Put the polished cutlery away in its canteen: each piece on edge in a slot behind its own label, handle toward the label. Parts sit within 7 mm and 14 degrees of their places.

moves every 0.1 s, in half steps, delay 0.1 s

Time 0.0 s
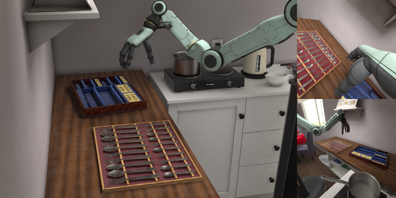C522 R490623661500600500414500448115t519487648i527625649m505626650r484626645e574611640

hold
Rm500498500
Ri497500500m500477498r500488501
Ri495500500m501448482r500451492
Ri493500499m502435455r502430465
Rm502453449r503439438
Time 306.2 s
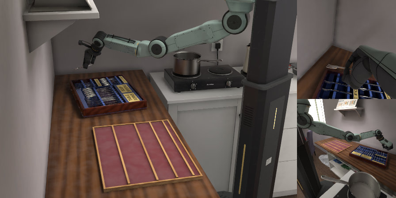C522 R405668776464593499484495599000t522544628i525567631m508553581r487550572e515621718

R502536500e500536500
R500532500e500534502
R500534500e498534502
R500534500e500534500
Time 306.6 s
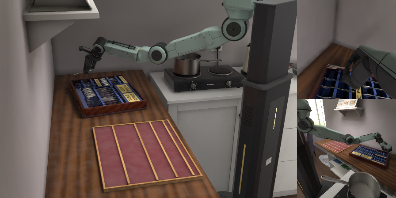C522 R405676776464593499484495599000t522544628i525567631m508553581r487550572e516629718

R500530500e500534500
R500520500e498534502
R500508500e500520502
hold
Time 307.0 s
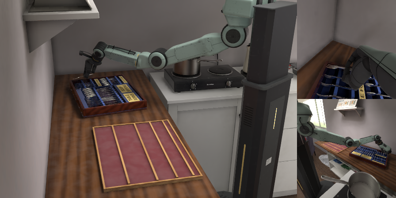C522 R405681776464593499484495599000t522544628i525567631m508553581r487550572e515636718

hold
hold
hold
R500512502
R502522502
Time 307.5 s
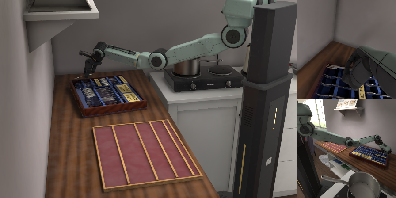C522 R405681776464593499484495599000t522544628i525567631m508553581r487550572e515635718

R502526502500502500500
R500526500t500501500i500498499m500500501r500500501
R500518498i500499500m500500501
R500512500t500499500i500501500m500500499r500500499
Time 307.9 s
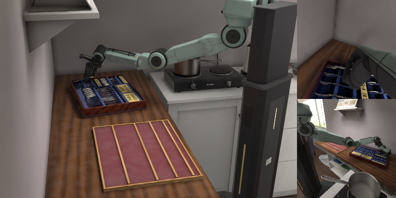C522 R405687777464593499485495599000t522544628i525567631m508553582r487550572e515635718

Rm500500499r500500499
Rt500498500
R500500502t500498500i500501500
Rt500497500i500503500
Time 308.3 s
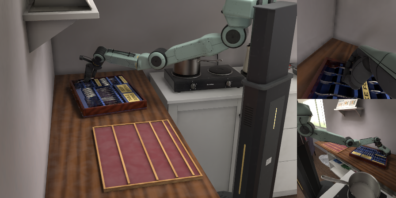C522 R405688777464593499485495599000t522543628i525568631m508553581r487550572e515635718

R500500502t500499500m500500501r500500501
R500500504i499503500
R497500506i499503500
R497498506
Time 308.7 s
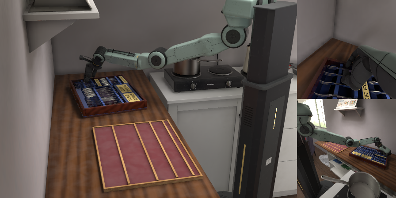C522 R405688777464593499485495599001t522541628i524570630m508553582r487550572e515633719

R499496506
R499494506
R498488504m500500501r500500501
R498484502m500500504r500499504
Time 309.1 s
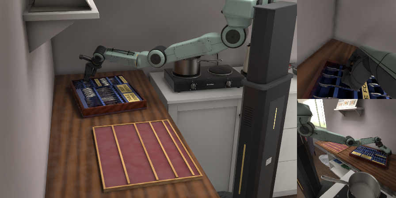C522 R405686779464593499485495599002t522541628i524573630m508553582r487550573e514631719

R500488502t500499500m500500505r500499505
Ri500499500m500499504r500499505
Rm500500503
Rm500500503r500500502
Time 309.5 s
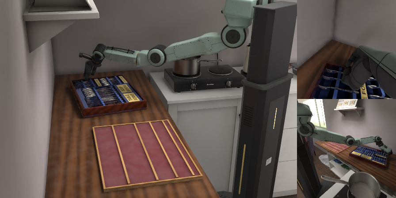C522 R405685779464593499485495599003t522541628i524573631m508552587r487548578e514631719

hold
hold
hold
R500498500
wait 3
R500480500
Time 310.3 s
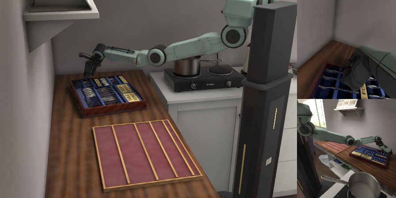C522 R404684779464593499485495599003t522541628i524572631m508552589r487548579e514631719

R502458498t500498500i500502500
R511444495t500494501i499506500
R521440492t500491502i499509500
R528442487t500489502i499510500
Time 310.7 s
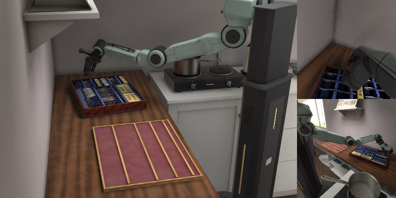C522 R406675778464593499485495599008t522537629i524576631m508552589r487548579e516635719

R536448482t500489501i499511500
R544452481t499489502i498510502
R551454477t500493500i499507501
R557454472
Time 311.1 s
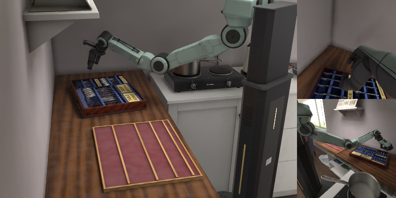C522 R415663775464593500485494599028t522524631i522589632m508552589r487548579e520645717

R566462467t500499499i500501500
R574476466
R578488464
R578496464
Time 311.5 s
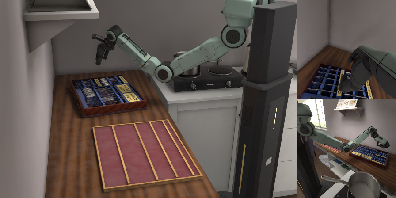C522 R430655767463593500485494599031t522522630i522591632m508552589r487548579e527656713

R570500469
R553500475
R532500485
R513502495
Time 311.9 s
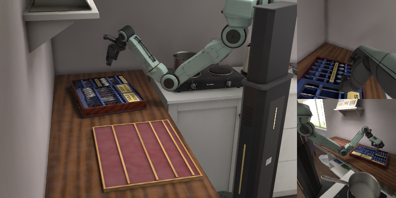C522 R443655761463593500485494599031t522522630i522591632m508552589r487548579e532664710

hold
hold
R502500500
hold
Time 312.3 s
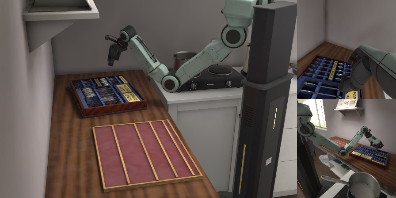C522 R444655760464593499485495599031t522522630i522591632m508552589r487548579e532664710

R500500500
hold
hold
hold
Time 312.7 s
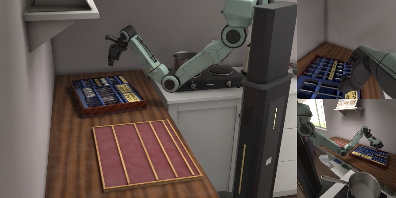C522 R444655760464593499485495599031t522522630i522591632m508552589r487548579e532664710

hold
hold
hold
hold
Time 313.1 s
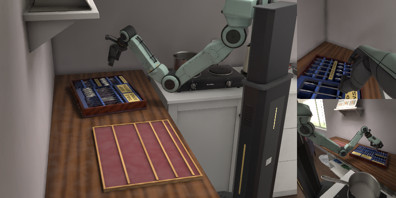C522 R444655760464593499485495599031t522522630i522591632m508552589r487548579e532664710

hold
hold
hold
hold
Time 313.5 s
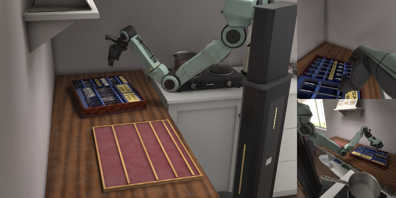C522 R444655760464593499485495599031t522522630i522591632m508552589r487548579e532664710

done
